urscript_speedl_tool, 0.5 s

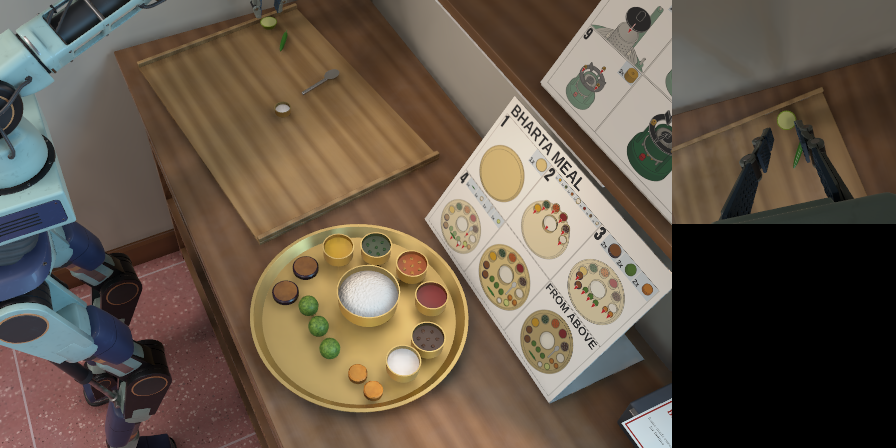R -165 1064 1476, -14 95 27, 91 1 42, 39. Base. Camera 1151, -1 79 62, 100 1 0

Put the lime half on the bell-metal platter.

speedl(in_tool([0.026, 0.006, 0.014, 0.00, 0.01, 0.00]), a=5)
rq_move(183)
set_base([0.000, 0.000, 0.000])
